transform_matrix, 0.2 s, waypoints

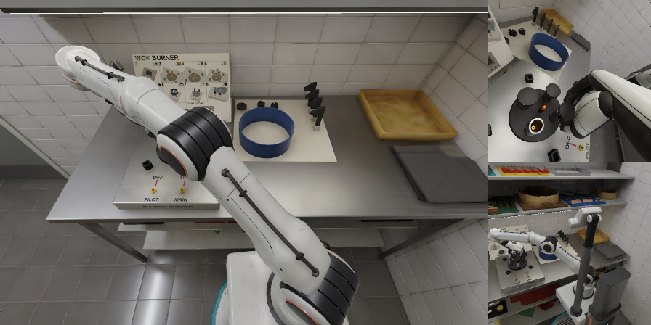R 551 366 178, 0 -1 -100, -18 -98 1, 43, tips 21 33 177, 34 97 178, 9 98 178, -15 61 80, -31 59 72. Base. Camera 16 152 711, 60 -6 -80, -10 -100 0
matrix: 0.984 -0.177 -0.002 0.551 -0.177 -0.984 -0.008 0.366 0.000 0.008 -1.000 0.178; gripper: 0.043; thumb: 0.021 0.033 0.177; index: 0.034 0.097 0.178; middle: 0.009 0.098 0.178; ring: -0.015 0.061 0.080; little: -0.031 0.059 0.072
base: 0.000 0.000 0.000

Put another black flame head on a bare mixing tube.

matrix: 0.984 -0.175 0.001 0.551 -0.175 -0.984 0.001 0.366 0.001 -0.001 -1.000 0.170; gripper: 0.029; thumb: 0.022 0.047 0.173; index: 0.033 0.088 0.176; middle: 0.008 0.092 0.176; ring: -0.015 0.061 0.079; little: -0.030 0.059 0.073
